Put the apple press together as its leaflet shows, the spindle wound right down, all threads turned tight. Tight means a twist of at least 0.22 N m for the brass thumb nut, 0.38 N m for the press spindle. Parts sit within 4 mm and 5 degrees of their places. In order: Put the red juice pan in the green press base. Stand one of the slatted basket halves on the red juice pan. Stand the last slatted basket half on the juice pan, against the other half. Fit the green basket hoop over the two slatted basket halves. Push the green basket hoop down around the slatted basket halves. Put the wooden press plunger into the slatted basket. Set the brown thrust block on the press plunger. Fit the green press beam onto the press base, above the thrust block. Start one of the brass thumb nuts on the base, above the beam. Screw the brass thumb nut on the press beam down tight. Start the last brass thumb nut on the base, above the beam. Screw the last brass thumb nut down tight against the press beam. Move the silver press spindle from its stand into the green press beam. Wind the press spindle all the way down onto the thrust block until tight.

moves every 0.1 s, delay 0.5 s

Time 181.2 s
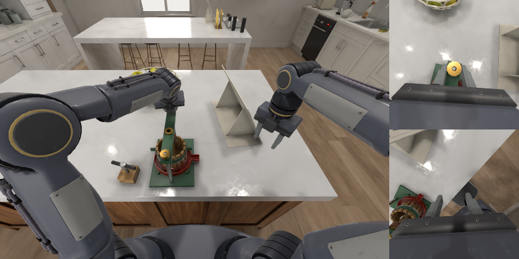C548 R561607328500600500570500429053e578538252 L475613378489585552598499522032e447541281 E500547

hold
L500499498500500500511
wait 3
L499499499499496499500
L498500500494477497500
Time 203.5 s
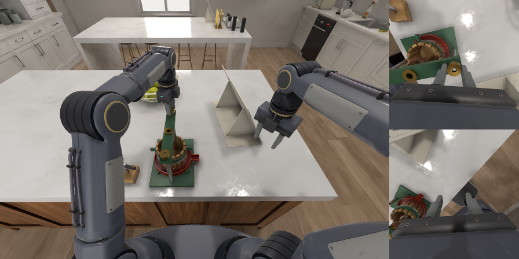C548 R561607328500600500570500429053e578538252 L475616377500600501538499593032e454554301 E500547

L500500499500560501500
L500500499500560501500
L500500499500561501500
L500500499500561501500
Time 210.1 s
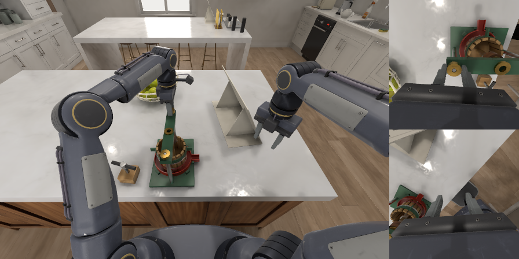C548 R561607328500600500570500429053e578538252 L475617378500600500485500401032e441559307 E500547

L501499498500534500500
L501499498500531500500
L501499498500520500500
L501499498500508500500
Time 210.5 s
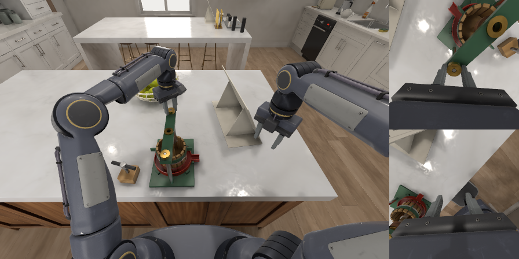C548 R561607328500600500570500429053e578538252 L475617378500600501416500445032e438561308 E500547

hold
hold
L501499498500501500520
hold
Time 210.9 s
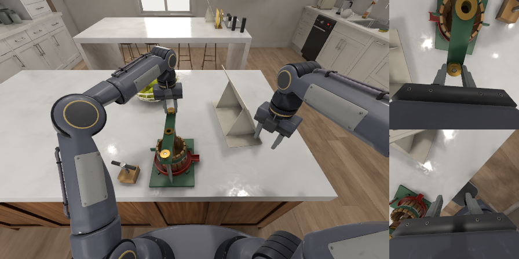C548 R561607328500600500570500429053e578538252 L475617378500600501400500494032e437563309 E500547

hold
hold
L499499499
hold
L499493499
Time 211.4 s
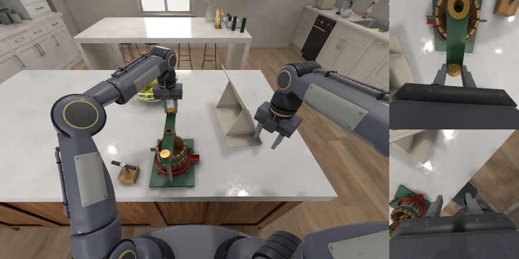C548 R561607328500600500570500429053e578538252 L475617378500600501400500500033e437563309 E500547

L499482499
L494472493500496500500
L484465483500487500500
R499499498 L473470473500480500500
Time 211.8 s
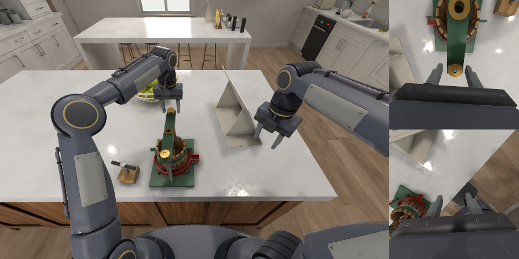C548 R561607328500600500570500429053e578538252 L475617377500600501400500501053e436563309 E500547

L464485465500477500500
L459496461499475500500
L458499459499472500500
L459500459500471500500
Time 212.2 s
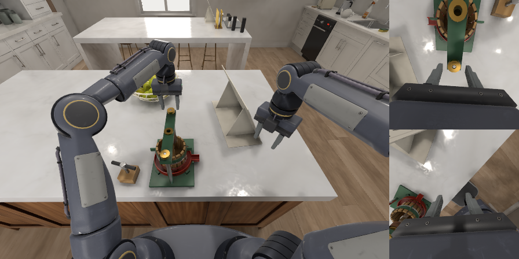C548 R561607328500600500570500429053e578538252 L474610377500600501400500499053e437561308 E500547

L459500459500470500500
L460502460499470500500
L462507462499469500500
L464517465499469500500
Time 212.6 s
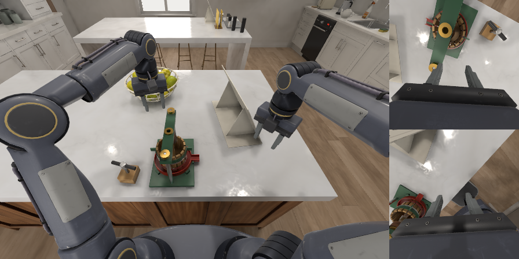C548 R561607328500600500570500429053e578538252 L460602363500600501406500466053e427551292 E500547

L467529468500469500500
L475539475500476500500
L483547482500487500500
L490549489500495500500
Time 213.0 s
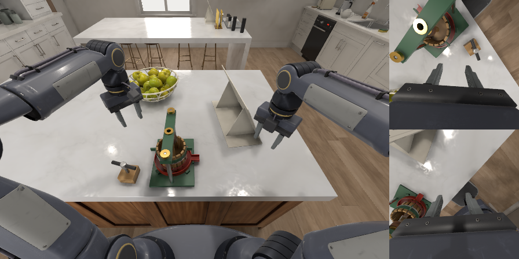C548 R561607328500600500570500429053e578538252 L442603346500600500431500428053e420544270 E500547

L496546495
L500537498
L500525499
L500513498
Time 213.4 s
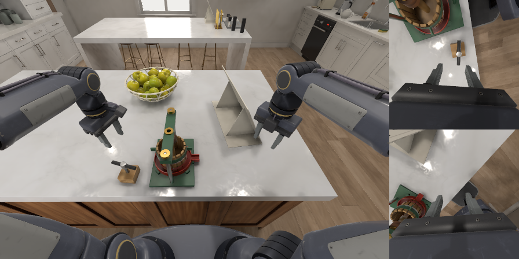C548 R561607328500600500570500428053e578538253 L429615333500600500468500405053e420541256 E500547

L500505498
hold
hold
L501508499
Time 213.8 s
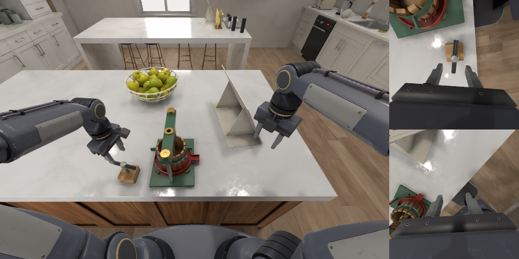C548 R561607328500600500570500428053e578538252 L426635330500600500472500404053e418542260 E500547

L502518498500499501500
L502523497
L502524498500500500500
L500520499
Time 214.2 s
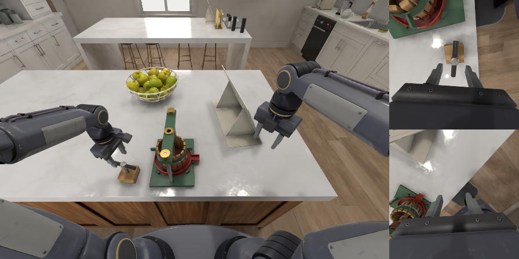C548 R561607328500600500570500429053e578538252 L426638330500600500472500404053e418542261 E500547

L500515499
L500508499
hold
hold
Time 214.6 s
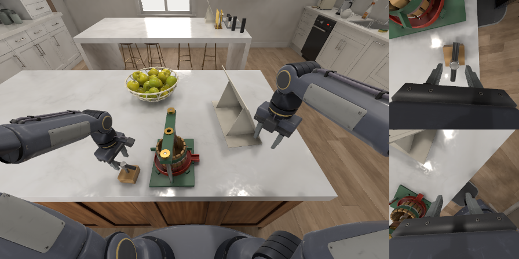C548 R561607328500600500570500429053e578538252 L427645329499600500473500404053e417543265 E500547

L500499498500500500460
L500499499500500500460
L500499499500500500460
hold
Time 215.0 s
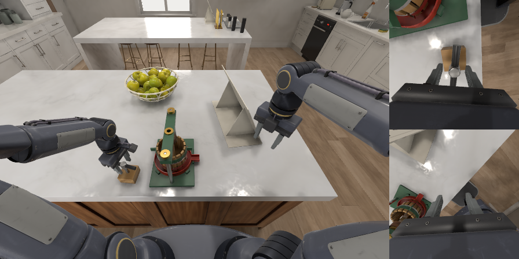C548 R561607328500600500570500429053e578538252 L427652329500600500473500404053e416545269 E500547

L501499499500500500463
hold
L501498499
L500489499
L500479499
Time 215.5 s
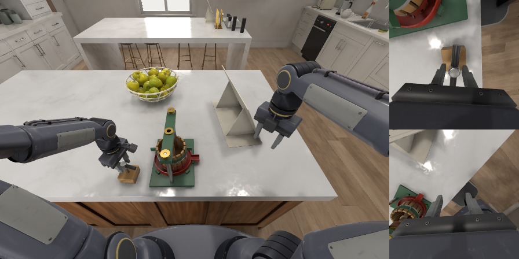C548 R561607328500600500570500429053e578538252 L426652329500600500473500404030e416545269 E500547

L500471499
L501467499
L501472499
L500483499
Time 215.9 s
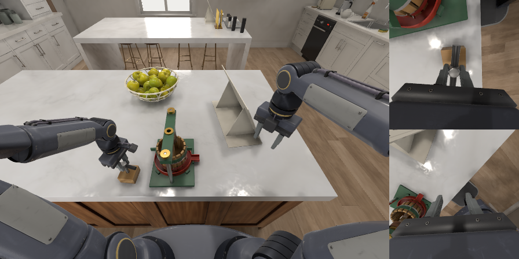C548 R561607328500600500570500429053e578538252 L427651329500600499473499404025e416545269 E500547

L500492500
L500497500
hold
hold
